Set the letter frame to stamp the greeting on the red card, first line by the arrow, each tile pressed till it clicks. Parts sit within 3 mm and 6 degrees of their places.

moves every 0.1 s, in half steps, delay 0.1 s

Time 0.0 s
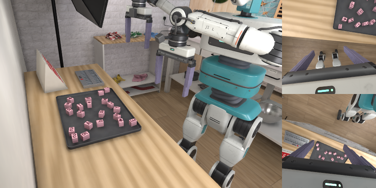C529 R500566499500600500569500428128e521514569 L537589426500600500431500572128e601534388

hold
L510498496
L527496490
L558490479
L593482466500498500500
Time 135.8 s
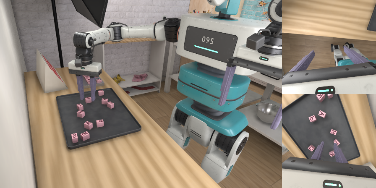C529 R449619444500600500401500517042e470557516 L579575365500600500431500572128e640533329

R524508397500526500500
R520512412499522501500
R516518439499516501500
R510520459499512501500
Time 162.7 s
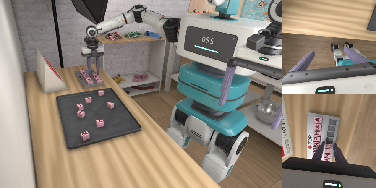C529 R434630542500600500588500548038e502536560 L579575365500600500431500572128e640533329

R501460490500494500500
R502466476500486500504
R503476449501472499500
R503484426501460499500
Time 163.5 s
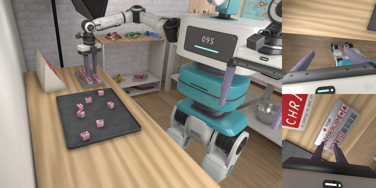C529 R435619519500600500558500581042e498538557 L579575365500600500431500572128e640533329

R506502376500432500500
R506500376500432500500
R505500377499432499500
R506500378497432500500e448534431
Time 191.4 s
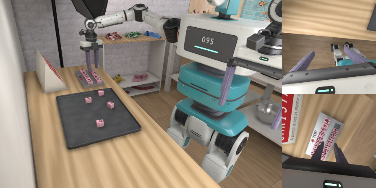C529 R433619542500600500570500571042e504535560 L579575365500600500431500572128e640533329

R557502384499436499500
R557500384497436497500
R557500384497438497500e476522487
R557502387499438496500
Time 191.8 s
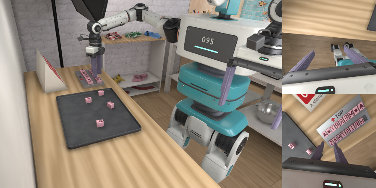C529 R446619514501600500523500597042e503535560 L579575365500600500431500572128e640533329

R556502386500436497500
R556502386499436499500
R556500386499438499500
R557500387500438497500
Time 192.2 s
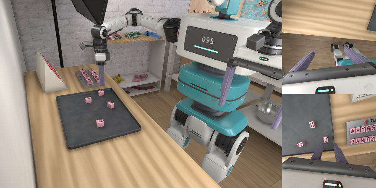C529 R458619489502600501475499597042e495541554 L579575365500600500431500572128e640533329

R554504390500440497500
R548508401500446497500
R541512417499454499500
R530518439499466499500
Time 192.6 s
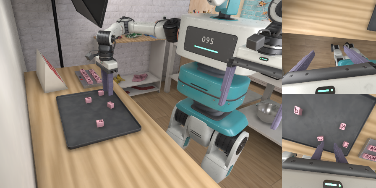C529 R468620468502600503440499580042e481552540 L579575365500600500431500572128e640533329

R520522460499478499500
R511520477499488499500
R504514490
R501508496500498500500
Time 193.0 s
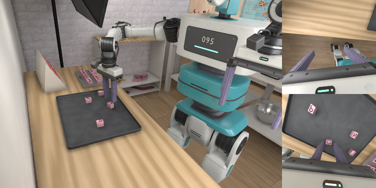C529 R473625458503600503426500567042e477557531 L579575365500600500431500572128e640533329

hold
hold
hold
R500514500
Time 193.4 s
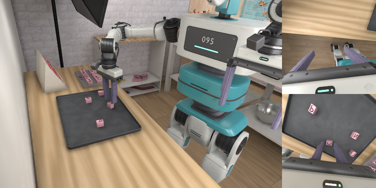C529 R473625458503600503425500567042e476558531 L579575365500600500431500572128e640533330

R500526500
R500526500e500502500
R500520500e500498503
R500512500
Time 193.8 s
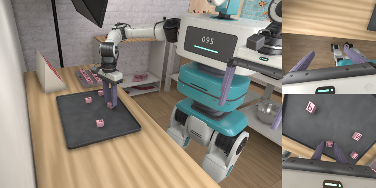C529 R473630458503600503425500567042e477559531 L579575365500600500431500572128e640533329

R500508500500500500460
R499504499500500500460
R500500500500500500460
hold
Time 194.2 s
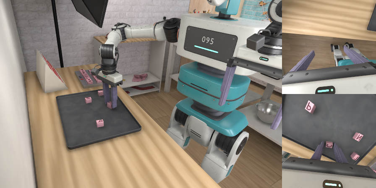C529 R473631458503600503425500567042e477559530 L579575365500600500431500572128e640533329

R500500500499500501460
hold
R500498500500500500500
R500482500
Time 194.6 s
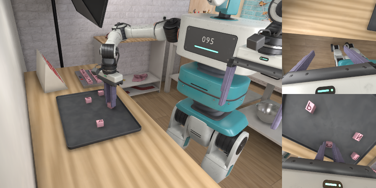C529 R473631458502600502425500567027e477559531 L579575365500600500431500572128e640533330

R499462501
R496452507500498500500
R493454516500494500500
R483464537501488499500
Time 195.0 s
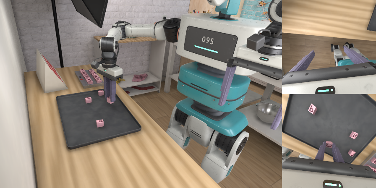C529 R473624458502600502425500566027e477556532 L579575365500600500431500572128e640533330

R469476562501480499500
R456486586500470500500
R449494604500464500500
R443498619500462500500
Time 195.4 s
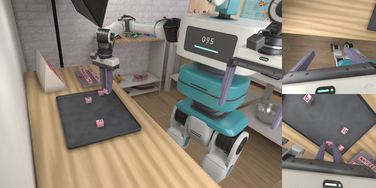C529 R465618474502600503414500551027e483550542 L579575365500600500431500572128e640533329

R439500623500458500500
R437500624501456501500
R439500626501456501500e551468537
R439500626501458501500e542478528
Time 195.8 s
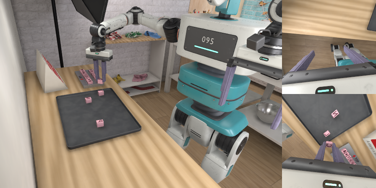C529 R454618498501600503403500526027e496539556 L579575365500600500431500572128e640533330

R437498624501458501500e530486518
R437500624501456501500
R439500623501456501500
R437500624501456501500
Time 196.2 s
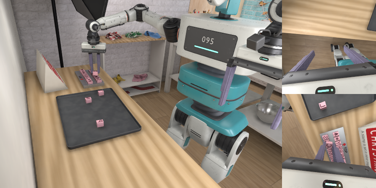C529 R439618529500600503400500490027e504535560 L579575365500600500431500572128e640533330

R439502623501458501500
R446508607503462500500
R456512589503468500500
R466516565501476501500
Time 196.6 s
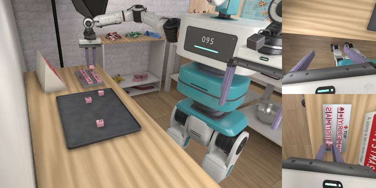C529 R428619551499600502406500465027e502537559 L579575365500600500431500572128e640533330

R477518542503482503500
R487516521
R493512510503496500500
R497508503500498500500
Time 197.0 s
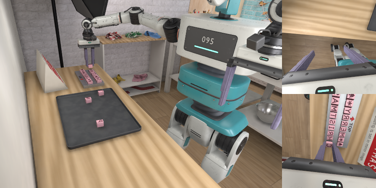C529 R423623562498600503412500452027e498539557 L579575365500600500431500572128e640533330

hold
hold
hold
hold
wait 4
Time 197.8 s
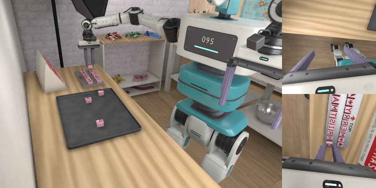C529 R423623563498600503412500452027e497540556 L579575365500600500431500572128e640533329

R500512500
R500522500
R500522500
R499516499
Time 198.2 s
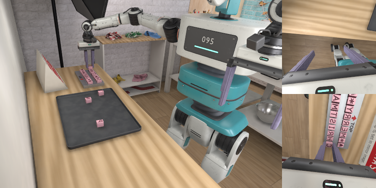C529 R423626563498600503412500452027e497540556 L579575365500600500431500572128e640533329

R500514500
R500518500
R500526500
R500530500
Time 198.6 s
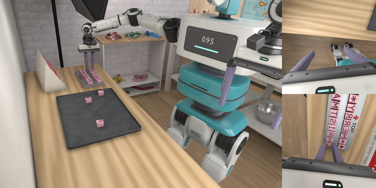C529 R423629562498600503412500452027e496541555 L579575365500600500431500572128e640533330

R500524500
hold
R500512500
R500500500
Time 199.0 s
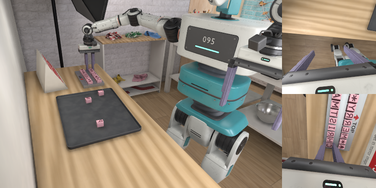C529 R423630562497600503412499452027e495541555 L580575364500600500431500572128e640533329

R500496500
hold
hold
R500496500500500497511
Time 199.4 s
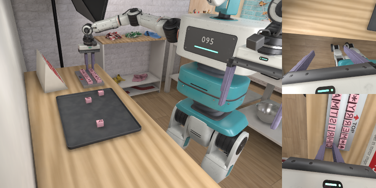C529 R423630562498600503412499452027e496541556 L579575365500600500431500572128e640533329

hold
hold
hold
hold
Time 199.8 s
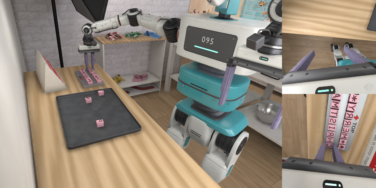C529 R423630562498600503412500452027e496541555 L579575365500600500431500572128e640533329

hold
R501498499500500500500
R501482501
R501466501
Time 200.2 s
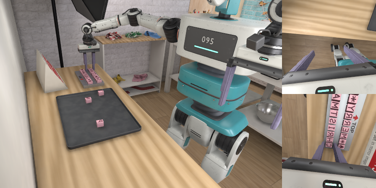C529 R423629562498600503412500452038e496541555 L579575365500600500431500572128e640533330

R504466496
R507472490499500499540
R513464487499500499540e516498513
R520450480499500499540e525492517
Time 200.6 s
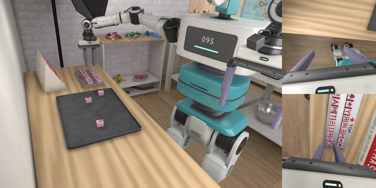C529 R424622561499600503412500452038e498539557 L579575365500600500431500572128e640533330

R527432473499500499540
R531422469497500497540
R528426469497500497540
R526438475497500497540
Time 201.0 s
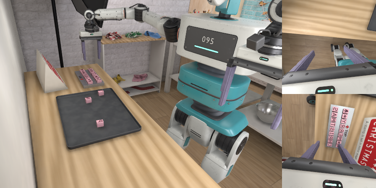C529 R429606555499600501412500452093e504536561 L579575365500600500431500572128e640533329

R518456482499500499525
R511470489499500499500
R507484493
R503494497
